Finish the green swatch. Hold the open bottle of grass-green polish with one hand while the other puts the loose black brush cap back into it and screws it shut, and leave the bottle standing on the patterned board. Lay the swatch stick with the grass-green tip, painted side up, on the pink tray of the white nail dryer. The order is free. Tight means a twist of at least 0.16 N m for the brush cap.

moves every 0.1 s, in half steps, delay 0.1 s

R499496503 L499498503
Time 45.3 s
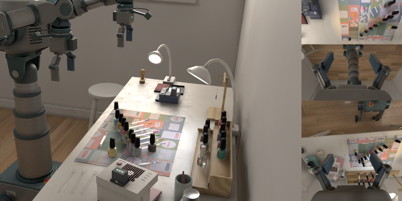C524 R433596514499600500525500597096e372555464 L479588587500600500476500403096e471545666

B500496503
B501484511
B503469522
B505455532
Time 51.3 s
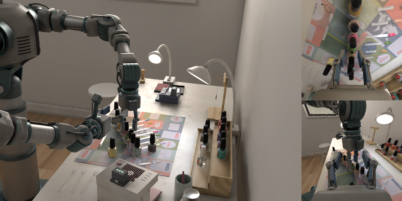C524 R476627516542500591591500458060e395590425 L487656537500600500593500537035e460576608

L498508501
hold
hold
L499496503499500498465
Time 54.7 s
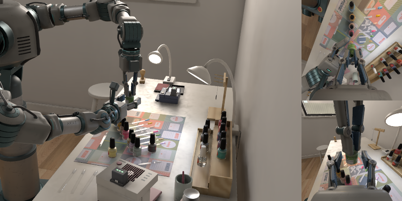C524 R487626541542500591591500458041e412600436 L487619539500600500593500537013e459556614

R499496503498500501469
hold
L497498503500500500521
hold
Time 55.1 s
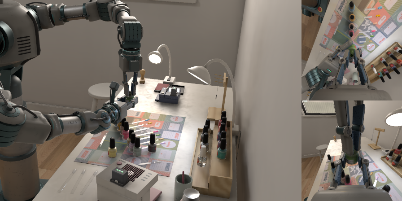C524 R487626541542501591591500458029e412599435 L487619539500600500593500537013e459556614

hold
hold
L497492503
L496476512
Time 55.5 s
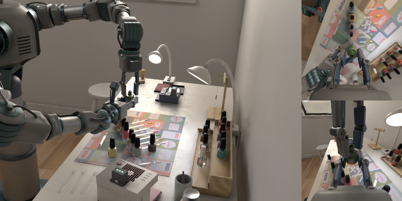C524 R487626541542501591591500458029e412599435 L487619540500600500593500537034e459556614

L492462526499496498500
L481478552499476498500e497480549
L474508580500454500500e495486575
R497498503 L470534594501442502500
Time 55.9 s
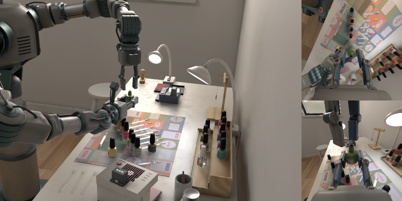C524 R487626541542501591591500458029e412599435 L485615547501600500588499548034e458551626

L469546598501436502500
L467550599500434500500
L467552599500434500500
L468554597501434502500
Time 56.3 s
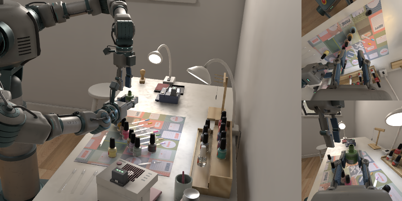C524 R487626541542501591591500458029e412600435 L479624565501600499561500579034e456552641

L470556594501434502500
L473562585501436502500
L476566573502440499500e479524553
L480556555502454499500
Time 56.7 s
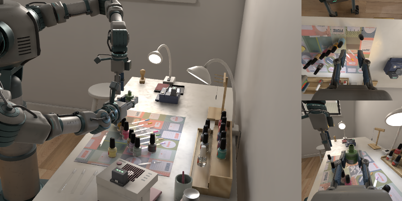C524 R487626541542501591591500458029e412599435 L472639587500600499511501599034e450558661

L487536536500468500500
L494518519501484502500
hold
hold
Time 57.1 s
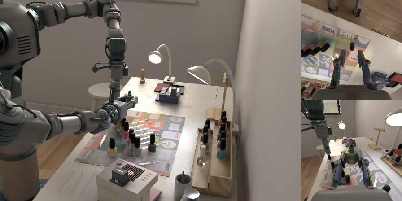C524 R487626541542501591591500458029e412599435 L470647594500600499491501600034e448561665

hold
hold
L494518502
L490538501
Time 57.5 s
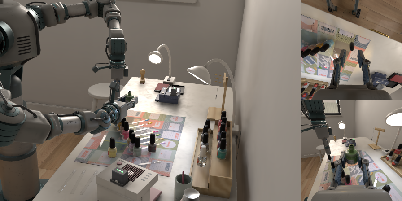C524 R487626541542501591591500458029e412599435 L470647594500600500491500600034e448562664

L492548501
L496544499
L498530501499500498500
L498514501499498498466
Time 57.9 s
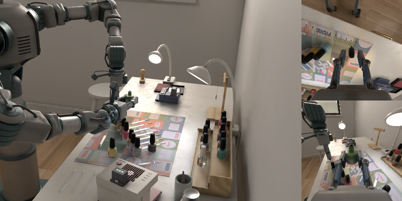C524 R487626541542501591591500458029e412599435 L468657594499600500491500600034e450567663

L498504501
hold
hold
L499494503
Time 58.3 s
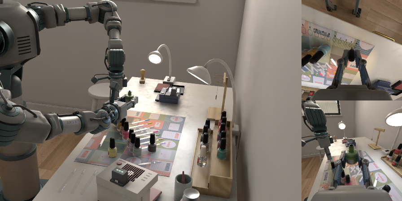C524 R487626541542501591591500458029e412599435 L469658594500600500490500600018e450568663

L498480501
L498460501500496500500e498474501
L499434496500480500500
L499414492500464500500
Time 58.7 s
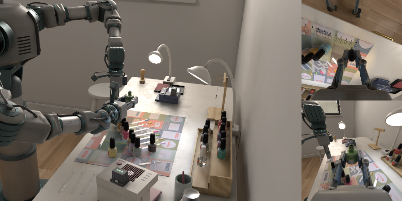C524 R487626541542501591591500458029e412599435 L469653594500600500487500599018e449563664

L501400489500456500500
L503394489501452502500
L503394484501450502500e494442487
L506396475501448502500e498446480
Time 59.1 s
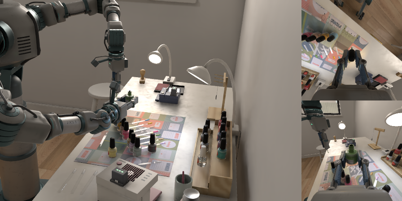C524 R487626541542501591591500458029e412599435 L470632591500600500455500589018e447552664

L512402458500444500500e506450460
L517414442500442500500
L523432423500444500500
L528450411500446500500
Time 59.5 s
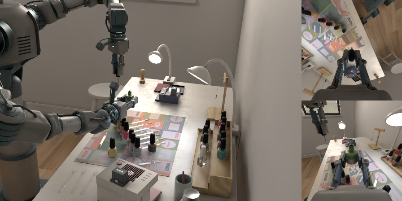C524 R487626541542501591591500458029e412599435 L472614582500600500426500567018e448543657

L530460406498448501500
L530466404498450501500
L528470407499452498500
L528474411499454498500
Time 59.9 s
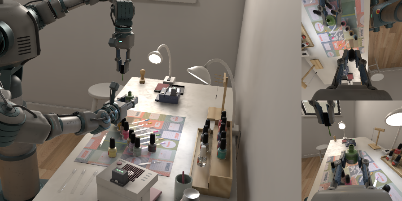C524 R487626541542501591591500458029e412599435 L479605562499600500406499533018e453538636

L524484425497460499500
L520498439497468499500
L518504452499474498500
L512506465499480498500
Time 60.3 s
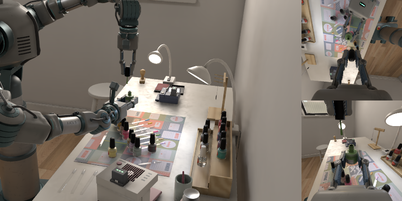C524 R487626541542501591591500458029e412599435 L486602543499600500400499501018e454538615

L505504484
L501500497497496499500
hold
L497496505500500500500
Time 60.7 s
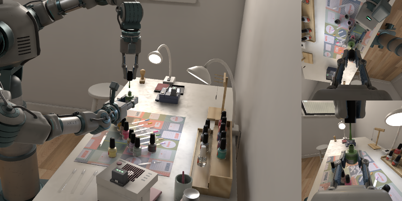C524 R487626541542501591591500458029e412599435 L487603539500600500400500493018e454539612

hold
L496498501
L497506503501500497500
L499514504503500497500
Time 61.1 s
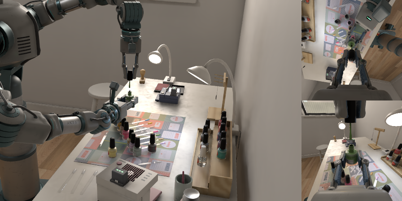C524 R487626541542501591591500458029e412599435 L487603539500600500400500493018e454539612

L499514504503500497500
L499508503
L499506503
L497506503
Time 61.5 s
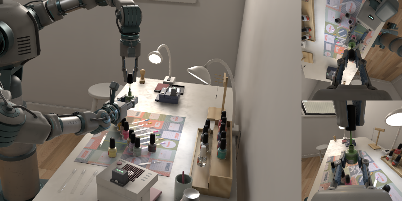C524 R487626541542501591591500458029e412599435 L487606540502600502400502493018e454540612

hold
hold
hold
L499496503
L499492503
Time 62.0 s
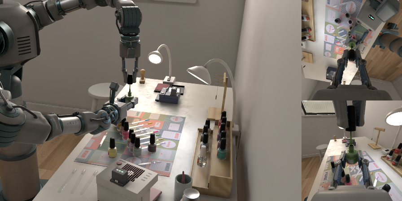C524 R487626541542501591591500458029e412600435 L487606540502600502400502493018e454540612

L496492501498500501500
L496496501496500499500
L499500503
L499502503
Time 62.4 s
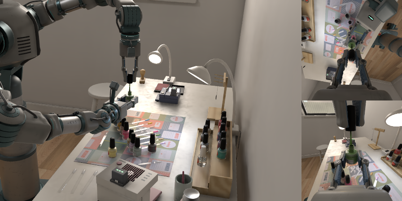C524 R487626541542501591591500458029e412599435 L487606540502600500400502493018e454540613

L499502503
L496502501
hold
L497498503
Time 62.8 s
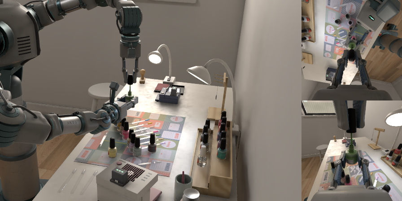C524 R487626541542501591591500458029e412599435 L487607540502600500400502493018e454540613

hold
hold
L497510503
L497524503
L499528503
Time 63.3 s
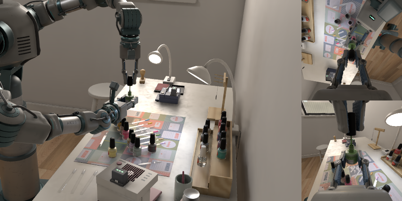C524 R487626541542501591591500458029e412599435 L487610540502600500400502493018e455541613

L498526501498504501500
L498518501498518501500
L499510503499536498500
L497506503499564498500
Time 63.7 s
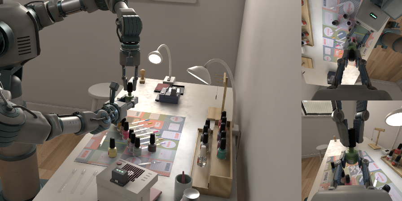C524 R487626541542501591591500458029e412599435 L487615540502600499400502507018e456544613

L497504503497590499500
L497504503498600501500
L497504503500602500500
L499502503499604498500
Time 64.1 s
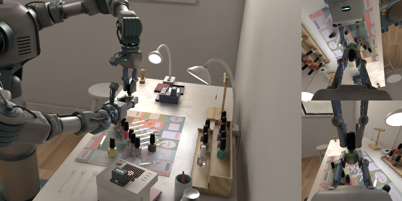C524 R487626541542501591591500458029e412599435 L487616540501600498423502564018e457548615

L497500503499604498500
L497500505499604498500e504516499
L497500505499604498500
L499500504500604500500
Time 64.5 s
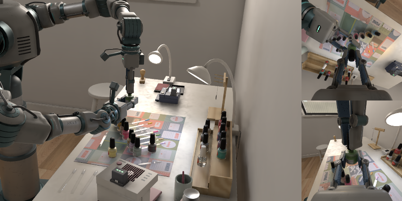C524 R487626541542501591591500458029e412600435 L487616540500600498490502599018e458551616

L499500503500604500500
L499500504499602498500
L499500504499604498500
L499500504500604500500
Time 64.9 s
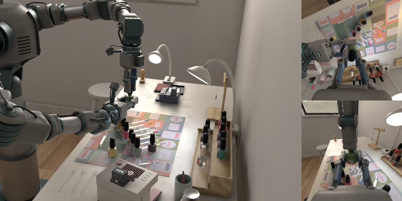C524 R487626541542501591591500458029e412599435 L487616540499600499562502578018e459555616

L499500504500604500500
L499500504499602498500
L499500504499602498500
L499500504500604500500
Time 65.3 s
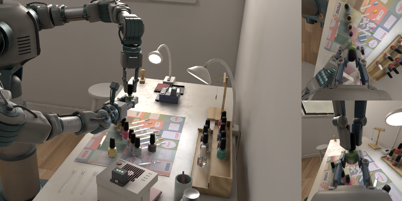C524 R487626541542501591591500458029e412599435 L487616540498600500600502503018e460558615

L499500504500604500500e501504491
L499500504499604498500
R496494501501500497500 L499500504499604498500
L499500504500604500500
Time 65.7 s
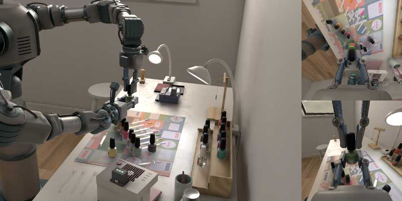C524 R487626541542501591591500458029e412599435 L487616540499600501579501439018e460559615

L501500502500602500500
L501500502499602498500
L499500503499604498500
L499500504499604498500
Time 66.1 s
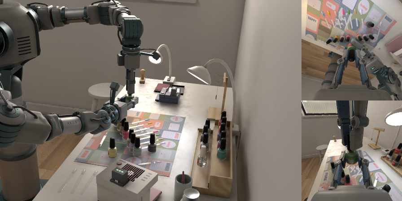C524 R487626541542501591591500458029e412600435 L487616540500600501505501400018e460561615

L499500504499604498500
R496496501 L499500504499604498500
L499500503501596497500
L499500503502560499500
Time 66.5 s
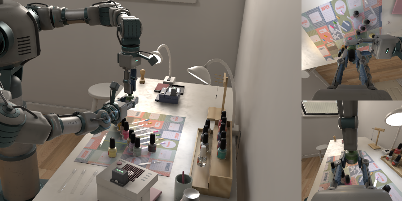C524 R487626541542501591591500458029e412600436 L487617540502600500435501424018e460562615

hold
hold
L499500504500500500500
hold
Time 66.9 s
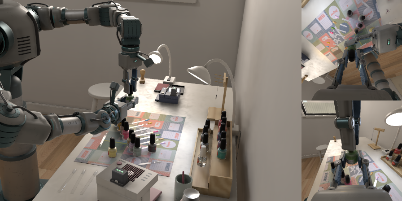C524 R487626541542500591591500458029e412600436 L487617540501600500427501431018e460563615

hold
L499500503502498499515
hold
hold
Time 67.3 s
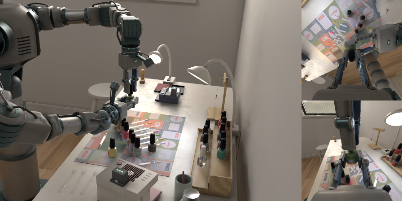C524 R487626541542500591591500458029e412600436 L487617540501600501427502431022e460563615

hold
L497496503500498500500
L497494503498486501500
L499492503497470503500
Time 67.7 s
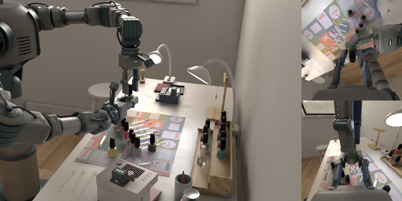C524 R487626541542500591591500458029e412600435 L487617540501600501431501428034e460563615

L499494503499448503500
L497496503501426502500
L497498503500410500500e499490496
L499496503500400500500
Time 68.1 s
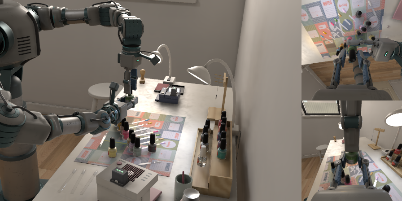C524 R487626541542500591591500458029e412600435 L487617540500600500466500406034e460562615

L497496503500396500500
L497498503500396500500
L497496503500396500500
L497496503500396500500
